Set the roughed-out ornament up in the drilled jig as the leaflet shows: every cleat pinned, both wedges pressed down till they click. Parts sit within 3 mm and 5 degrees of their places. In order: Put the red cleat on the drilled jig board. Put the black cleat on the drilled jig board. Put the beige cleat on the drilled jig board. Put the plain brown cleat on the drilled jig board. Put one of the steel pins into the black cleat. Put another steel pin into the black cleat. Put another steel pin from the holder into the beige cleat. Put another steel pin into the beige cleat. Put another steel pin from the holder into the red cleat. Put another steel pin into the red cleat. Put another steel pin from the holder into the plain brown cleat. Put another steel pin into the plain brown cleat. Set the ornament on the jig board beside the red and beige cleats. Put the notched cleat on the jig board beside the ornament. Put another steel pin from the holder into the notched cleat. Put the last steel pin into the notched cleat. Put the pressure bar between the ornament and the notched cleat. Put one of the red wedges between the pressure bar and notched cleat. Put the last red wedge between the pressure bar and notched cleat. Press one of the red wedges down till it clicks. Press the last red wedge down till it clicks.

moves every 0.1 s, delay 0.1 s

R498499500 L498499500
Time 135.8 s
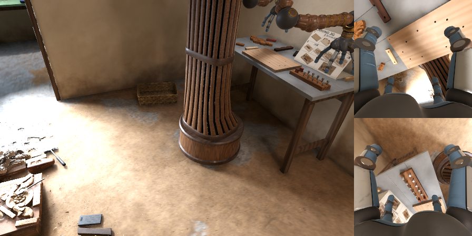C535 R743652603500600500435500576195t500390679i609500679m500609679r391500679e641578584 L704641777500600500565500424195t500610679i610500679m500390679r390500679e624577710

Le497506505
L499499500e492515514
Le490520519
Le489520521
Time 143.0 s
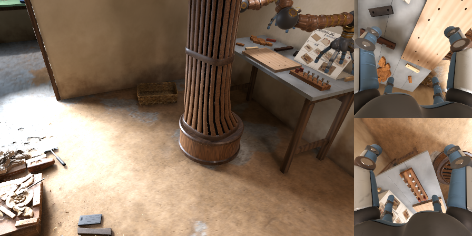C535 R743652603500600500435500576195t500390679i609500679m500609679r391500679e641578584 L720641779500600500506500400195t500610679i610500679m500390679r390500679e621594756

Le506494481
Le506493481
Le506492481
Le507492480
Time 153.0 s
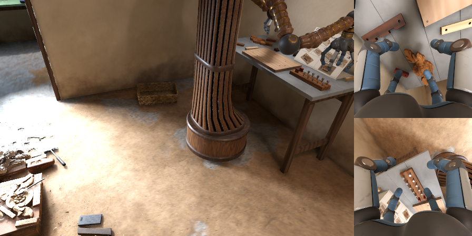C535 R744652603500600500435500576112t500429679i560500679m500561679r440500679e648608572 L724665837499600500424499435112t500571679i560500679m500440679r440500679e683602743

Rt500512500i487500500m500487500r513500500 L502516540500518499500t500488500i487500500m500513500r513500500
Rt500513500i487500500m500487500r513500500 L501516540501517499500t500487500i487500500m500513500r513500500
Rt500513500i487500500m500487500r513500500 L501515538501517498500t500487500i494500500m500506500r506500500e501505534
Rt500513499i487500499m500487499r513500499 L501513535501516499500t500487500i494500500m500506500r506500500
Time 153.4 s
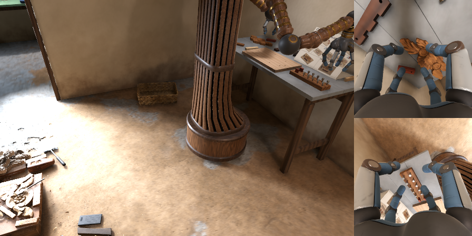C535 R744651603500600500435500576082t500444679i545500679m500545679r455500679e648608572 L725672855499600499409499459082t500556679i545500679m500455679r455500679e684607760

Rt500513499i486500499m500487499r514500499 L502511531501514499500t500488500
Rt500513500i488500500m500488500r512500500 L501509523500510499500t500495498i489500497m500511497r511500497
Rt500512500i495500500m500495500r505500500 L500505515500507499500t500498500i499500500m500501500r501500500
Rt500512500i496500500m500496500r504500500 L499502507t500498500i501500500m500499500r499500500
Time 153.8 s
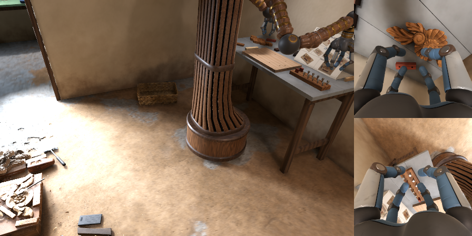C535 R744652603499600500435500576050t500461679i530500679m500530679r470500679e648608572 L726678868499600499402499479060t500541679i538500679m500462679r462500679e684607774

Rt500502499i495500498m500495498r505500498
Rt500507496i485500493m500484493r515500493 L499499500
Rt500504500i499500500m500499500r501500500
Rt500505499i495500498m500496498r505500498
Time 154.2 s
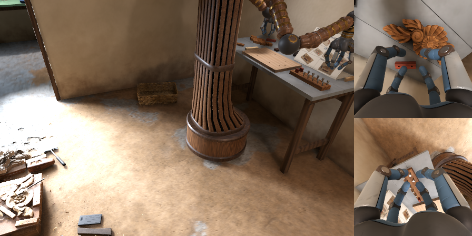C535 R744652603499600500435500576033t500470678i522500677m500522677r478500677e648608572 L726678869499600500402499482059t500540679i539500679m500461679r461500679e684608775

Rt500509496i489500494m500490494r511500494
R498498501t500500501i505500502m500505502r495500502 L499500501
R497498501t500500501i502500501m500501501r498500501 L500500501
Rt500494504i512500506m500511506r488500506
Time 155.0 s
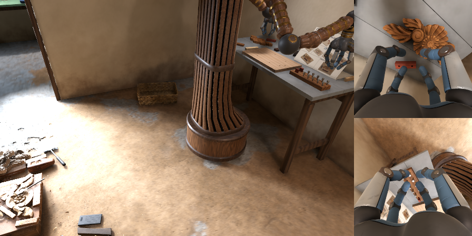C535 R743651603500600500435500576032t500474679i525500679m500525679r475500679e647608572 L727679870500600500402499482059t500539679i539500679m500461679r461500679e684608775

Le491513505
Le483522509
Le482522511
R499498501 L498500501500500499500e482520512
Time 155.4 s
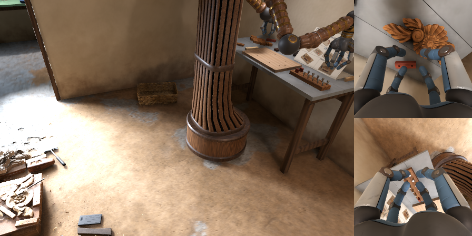C535 R743651603500600500435500576032t500474679i526500679m500526679r474500679e648608572 L727678870499600500402499482059t500539679i539500679m500461679r461500679e678615778

Le482519512
Le483516513
Le484515514
Le484514515
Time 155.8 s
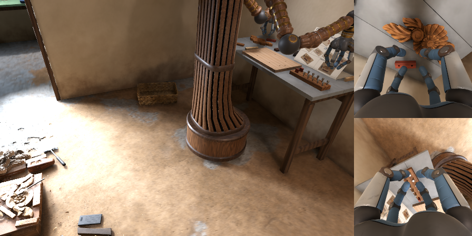C535 R743651603499600500435500576032t500474679i526500679m500526679r474500679e648608572 L727678870499600501402500482059t500539679i539500679m500461679r461500679e672621782

Le485512515
Le485511515
Le486510515
Le486509515
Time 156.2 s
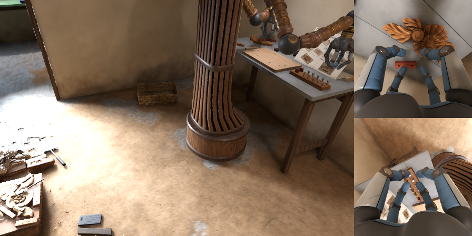C535 R743651603499600500435500576032t500474679i526500679m500526679r474500679e648608572 L727679870499600501402499482059t500539679i539500679m500461679r461500679e665627788

Le486507516
Le487506516
Le488506515
Le489505515
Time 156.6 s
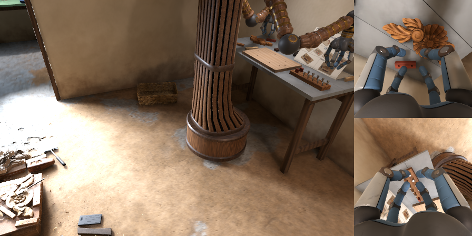C535 R743651603499600500435500576032t500474679i526500679m500526679r474500679e648608572 L727679870499600501402499482059t500539679i539500679m500461679r461500679e658631795

Le489504515
Le489503515
Le489503515
hold
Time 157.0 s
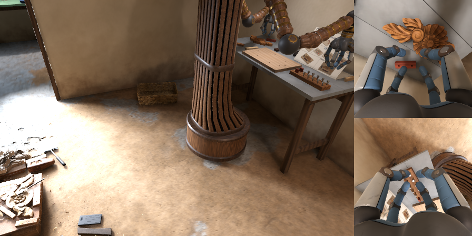C535 R743651603499600500435500576032t500474679i526500679m500526679r474500679e648608572 L727678870500600501402500482059t500539679i539500679m500461679r461500679e653634801

hold
L499499500
hold
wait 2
Le499499504
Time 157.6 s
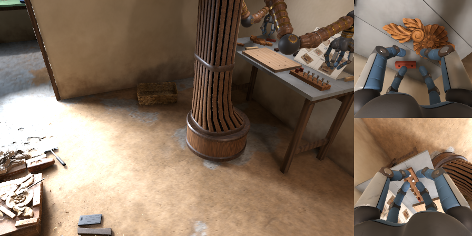C535 R743651603499600500435500576032t500474679i526500679m500526679r474500679e648608572 L727679870500600500402500482059t500539679i539500679m500461679r461500679e651634803

L500499501
L502497502
L504494502500500498500e501498506
L506492502501500498500e499499508
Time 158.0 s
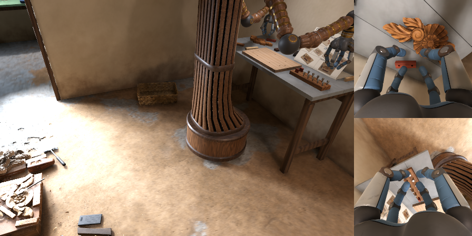C535 R743651603500600500435500576032t500474679i526500679m500526679r474500679e648608572 L727678870500600500402500482059t500539679i539500679m500461679r461500679e651634804

L507492503501500498500e499497509
L508490504501501497500e499496511
L508489505501501497500e498496513
L509488504501500497500e498496514
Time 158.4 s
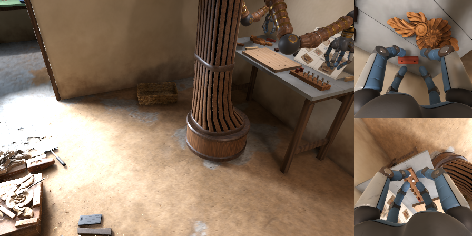C535 R743651603499600500435500576032t500474679i526500679m500526679r474500679e648608572 L731674871503600502402503483059t500539679i539500679m500461679r461500679e650633808

L509488503501500497500e497496515
L509489503501501497500e496496516
L508490503501501497500e495495517
L506492502e493495518
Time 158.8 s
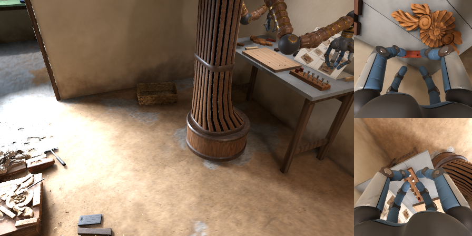C535 R743651603499600500435500576032t500474679i526500679m500526679r474500679e648608572 L736670873507600504402508483059t500539679i539500679m500461679r461500679e649631815

L503494502500500498500e492495519
L501496501e491496518
Le491495518
L498501500499501500500e490495518
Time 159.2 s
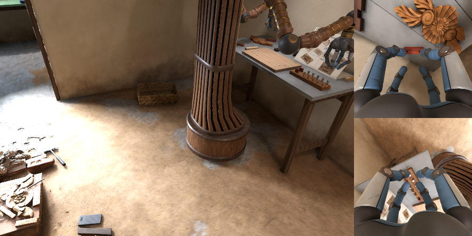C535 R743651603499600500435500576032t500474679i526500679m500526679r474500679e648608572 L738667873509599505402510484059t500539679i539500679m500461679r461500679e645630822

L495504499e489496518
L493506498499500501500e488496517
L491507498499500502500e488496516
L489508499498500502500e488496515
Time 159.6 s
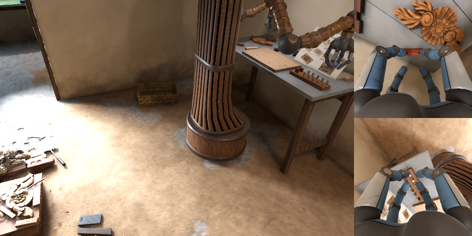C535 R743651603499600500435500576032t500474679i526500679m500526679r474500679e648608572 L737669872508600505402509484059t500539679i539500679m500461679r461500679e639628830

L488510498498499502500e488497514
L488511498498499502500e489497512
L487510498498500502500e490497511
L488509498498500502500e491496510
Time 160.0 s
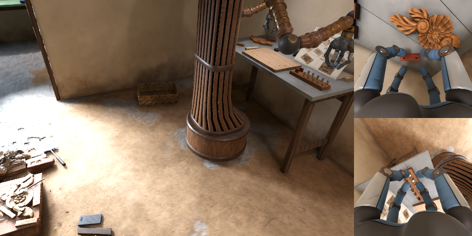C535 R743651603499600500435500576032t500474679i526500679m500526679r474500679e648608572 L732673871504600503402505483059t500539679i539500679m500461679r461500679e633627836

L489509498498499502500e494497508
L490507499498499502500e495497506
L492505499e497498505
L494503500499500501500e499498504
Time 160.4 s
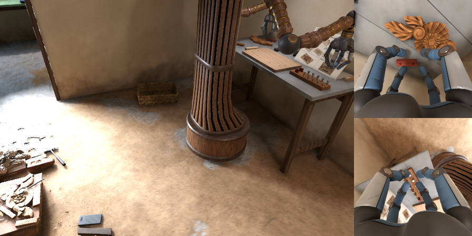C535 R743651603499600500435500576032t500474679i526500679m500526679r474500679e648608572 L728677870501600501402501482059t500539679i539500679m500461679r461500679e629627839

hold
hold
L499500500
hold
hold
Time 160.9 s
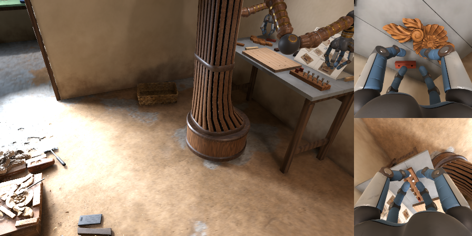C535 R743651603499600500435500576032t500474679i526500679m500526679r474500679e648608572 L727678870500600500402500482059t500539679i539500679m500461679r461500679e628627840

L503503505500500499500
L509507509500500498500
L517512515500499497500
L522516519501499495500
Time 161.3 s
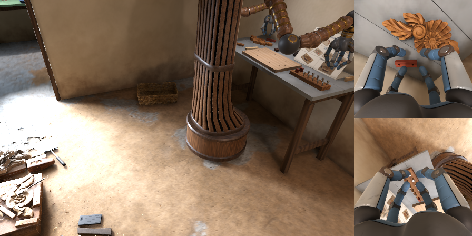C535 R743651603500600500435500576032t500474679i526500679m500526679r474500679e648608572 L730681872502600500402502482059t500539679i539500679m500461679r461500679e630626840

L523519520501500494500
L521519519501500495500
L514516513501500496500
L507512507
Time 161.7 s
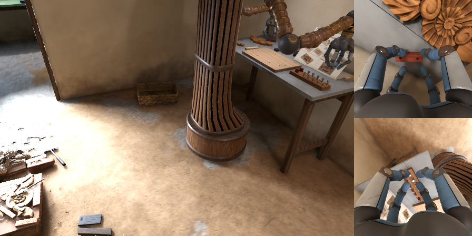C535 R744651604499600500435500576032t500474679i526500679m500526679r474500679e648608572 L740689881507600500402507481059t500539679i539500679m500461679r461500679e637621842

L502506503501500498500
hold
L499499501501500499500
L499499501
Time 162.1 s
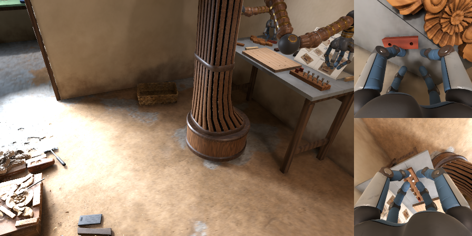C535 R743651603500600500435500576032t500474679i526500679m500526679r474500679e648608572 L742692882509600501402509482059t500539679i539500679m500461679r461500679e638620842

hold
L499499499t500502500i502500500m500498500r498500500
L499497494500499501500t500503500i504500500m500496500r497500500
L499494486500498502500t500503500i503500500r497500500
L500494474499497504500
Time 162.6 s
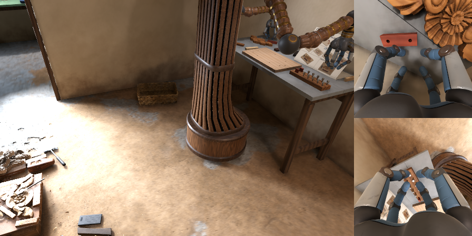C535 R743651604499600500435500576032t500474679i526500679m500526679r474500679e648608572 L742691881509600502402509481062t500541679i541500679m500459679r459500679e638621841

L501496464499497506500e510500493
L501502469499497505500
L500507480499498503500
L499506491499499502500
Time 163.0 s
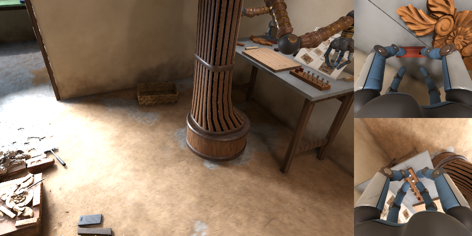C535 R743651603499600500435500576032t500474679i526500679m500526679r474500679e648608572 L742690868502600501403502476066t500543679i542500679m500457679r458500679e640622838

hold
L499499501
hold
hold
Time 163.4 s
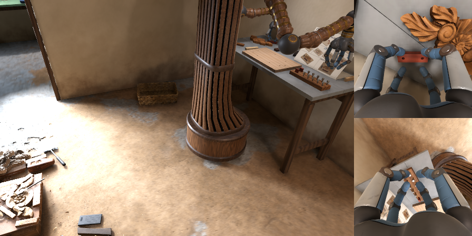C535 R743651604500600500435500576032t500474679i526500679m500526679r474500679e648608572 L742692865500600501403500476066t500543679i542500679m500457679r458500679e641622837

hold
L499505500t500495500i496500500m500505500r505500500
L499511500i495500500
L498512500t500495500i495500500m500505500r505500500
L498510500499500500500t500495500i495500500m500505500r505500500
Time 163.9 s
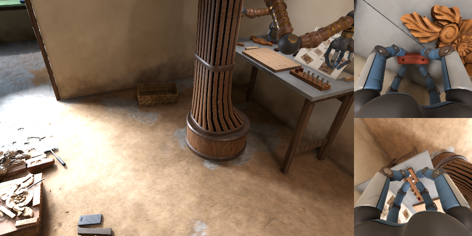C535 R743651603499600500435500576032t500474679i526500679m500526679r474500679e648608572 L742695865500600500403500476059t500539679i540500679m500460679r461500679e642623836

L499506500t500495500i495500500m500505500r505500500
Lt500495500i495500500m500505500r505500500
Lt500495500i495500500m500505500r505500500
Lt500499500i495500500m500505500r501500500
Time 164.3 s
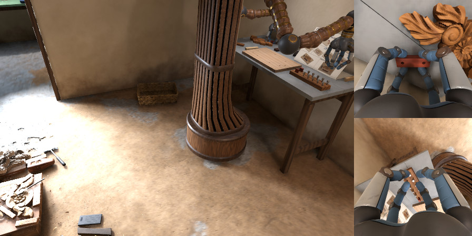C535 R743651603499600500435500576032t500474679i526500679m500526679r474500679e648608572 L742698865500600500403500476048t500534679i534500679m500465679r466500679e642623836

Lt500498499i497500499m500503499r504500499
Lt500496498i494500497m501506497r507501497
Li495499497
L498498500
L498491498500501500500i496497498
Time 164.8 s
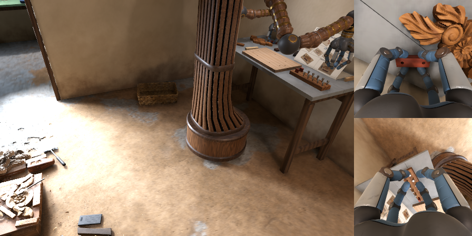C535 R743651603499600500435500576032t500474679i526500679m500526679r474500679e648608572 L742698865500600500403500476044t500532679i531502678m499469678r468499679e642623836

L498483493500502500500
L497480480500505500500r505503498
L494482465500508500500
L493488455500509500500
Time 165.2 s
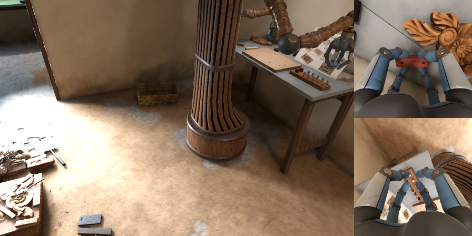C535 R743651604499600500435500576032t500474679i526500679m500526679r474500679e648608572 L742691861500600500402500480043t500531679i531501678m499468678r468499679e640624835

L493495450500510501500e493512488
L492499449500511501500e494511488
L492500450499512501500
L493499450499511500500
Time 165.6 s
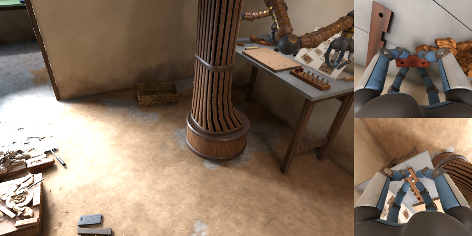C535 R743651603499600500435500576032t500474679i526500679m500526679r474500679e648608572 L739688839500600501400500495043t500531679i531501678m499468678r468499679e635631829

R498499501 L493499449499511500500i497496499m503504499r505504498
L492499449499511501500
L492499449499511501500
L492499450499511500500e501505488
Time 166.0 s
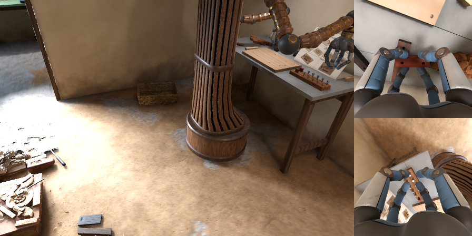C535 R743651603499600500435500576032t500474679i526500679m500526679r474500679e648608572 L736688814500600500401500514044t500531679i531501678m499468679r468499679e633637820

L493499450500511500500
L493499450500511500500
L492499450499511500500
L492498451499511500500
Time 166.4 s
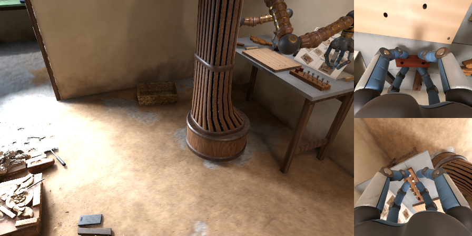C535 R743651604499600500435500576032t500474679i526500679m500526679r474500679e648608572 L733688794500600501404500529044t500531679i531501678m499468679r468499679e633639815

L492499450499511501500
L493499449499511500500e511499490
L493498450500511500500
L492498451500511500500m504505498
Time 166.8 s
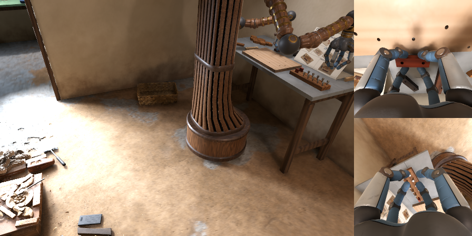C535 R743651603499600500435500576032t500474679i526500679m500526679r474500679e648608572 L730687771500600500411500545044t500531679i531501678m499468679r468499679e636640809

L492499451499510500500
L493500453499510500500
L494501458499509500500
L495502469499507500500
